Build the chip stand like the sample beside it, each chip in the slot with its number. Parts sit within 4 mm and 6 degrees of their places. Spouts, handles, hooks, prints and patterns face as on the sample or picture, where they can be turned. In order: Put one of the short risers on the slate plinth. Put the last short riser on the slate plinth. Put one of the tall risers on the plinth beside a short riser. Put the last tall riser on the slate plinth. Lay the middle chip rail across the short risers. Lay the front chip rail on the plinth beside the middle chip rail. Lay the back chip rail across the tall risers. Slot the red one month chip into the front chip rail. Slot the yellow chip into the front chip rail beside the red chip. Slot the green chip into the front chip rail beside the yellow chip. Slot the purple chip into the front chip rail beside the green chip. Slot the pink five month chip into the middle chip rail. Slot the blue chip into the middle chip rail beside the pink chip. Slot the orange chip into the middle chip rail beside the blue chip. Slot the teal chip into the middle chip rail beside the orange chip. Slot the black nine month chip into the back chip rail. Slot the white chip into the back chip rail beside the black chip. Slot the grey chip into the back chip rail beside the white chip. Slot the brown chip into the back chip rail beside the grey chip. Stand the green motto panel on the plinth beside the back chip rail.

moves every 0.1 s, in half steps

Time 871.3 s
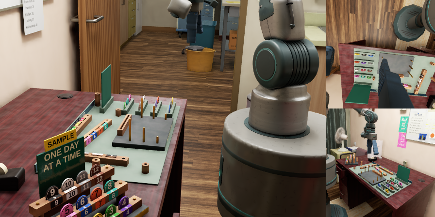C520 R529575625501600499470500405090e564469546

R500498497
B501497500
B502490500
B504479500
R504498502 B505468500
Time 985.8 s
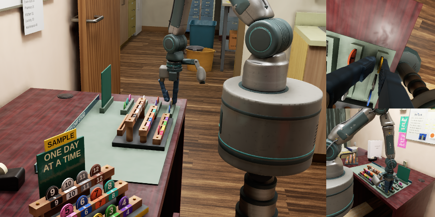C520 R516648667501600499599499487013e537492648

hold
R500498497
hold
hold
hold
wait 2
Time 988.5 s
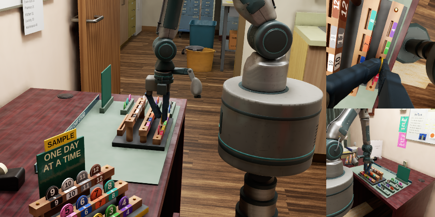C520 R505639591501600501599499487002e530482594

R498508481
hold
hold
hold
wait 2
R504500505
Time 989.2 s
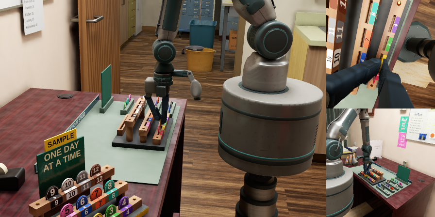C520 R504639590501600500599499487002e529483592

hold
hold
hold
hold
R501502502
R501506502500502500500
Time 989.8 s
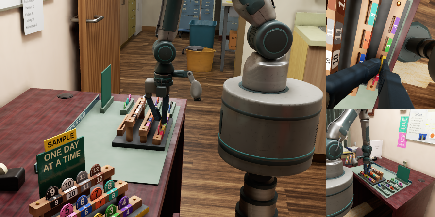C520 R504640590501600500599499487002e529483593

R501508502
R500508500
R501508502
R503508500500500500507
R503508500
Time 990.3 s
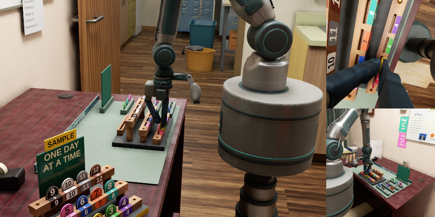C520 R504643590501600500599499486002e526485592

R501508502
R501504502
hold
hold
hold
hold
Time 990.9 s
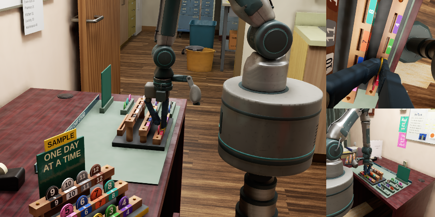C520 R504644590501600500599499486002e525486592

R503498500500500500510
hold
R503498500498500501503
R503498500
R504498502500500500500
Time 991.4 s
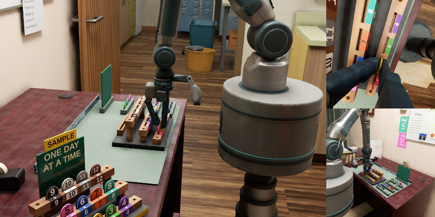C520 R505644590501600500599499486006e525486592

hold
hold
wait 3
R503484500
R503466500
R501438502
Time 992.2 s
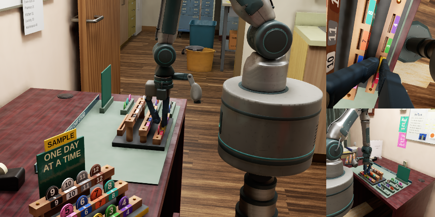C520 R505641590501600500599499486006e528484593

R498416507500500500506
R489404522
R478406539
R462426562500500500500
R452450580
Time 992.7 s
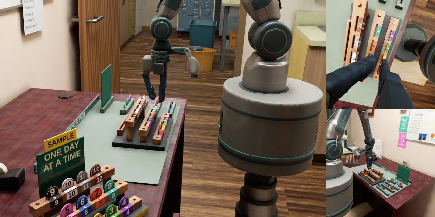C520 R500620597501600500599499486012e546472598

R445480594
R440500598
R442518596
R442526596
R445534594
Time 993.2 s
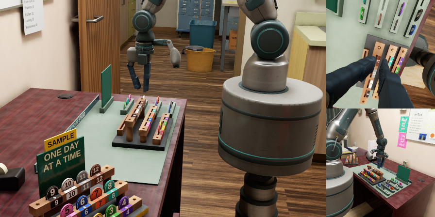C520 R486621620501600499599499486012e538477610

R444538592
R444544589
R447548587503498503500
R452550580
R459550570
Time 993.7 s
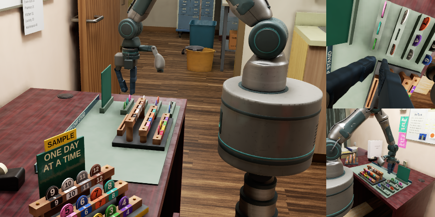C520 R472632642501600499599499487012e525490624

R471544547
R486536524
R496518508
R501506502
hold
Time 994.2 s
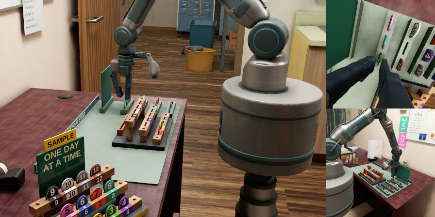C520 R468639649500600500599500487012e520497628

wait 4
R500498497
hold
hold
hold
R502504499
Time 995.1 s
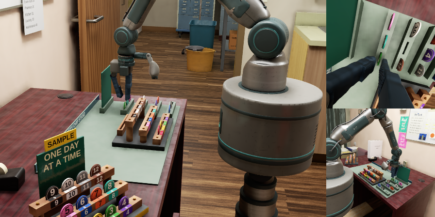C520 R468639649500600500599500487012e520497628

R500514497
R499530498499502498500
R499540498
R500536500
R499522498
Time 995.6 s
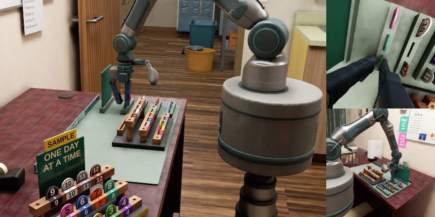C520 R467647649501600499599499486012e516503630

R500508500
hold
hold
R502498499500500500487
hold
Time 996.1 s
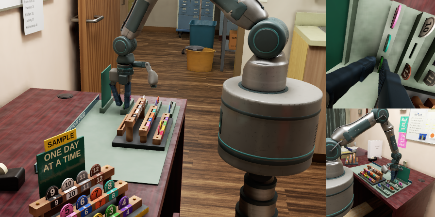C520 R467648649501600499599499486012e515504630

hold
hold
hold
hold
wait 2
R502488499
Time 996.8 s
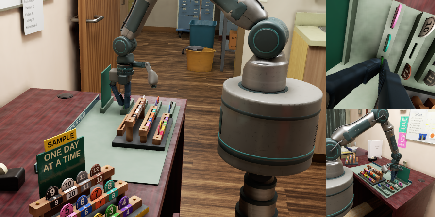C520 R467648649501600499599499486002e515504630

R502474499
R503450497
R506432492
R521416475
R537412454500500500500
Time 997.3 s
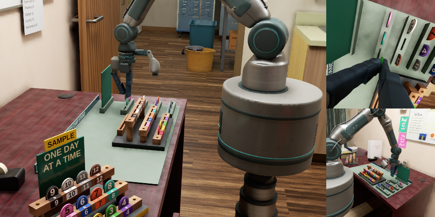C520 R469634646500600500599499486002e522494627

R555424435
R566446420
R573470412
R576484410
R578498408
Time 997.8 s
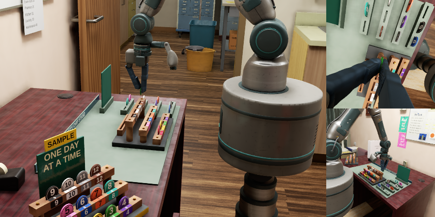C520 R486623625500600500599500486002e536479614

R576508407
R575520408
R571532413
R562550427
R551562443499500498500
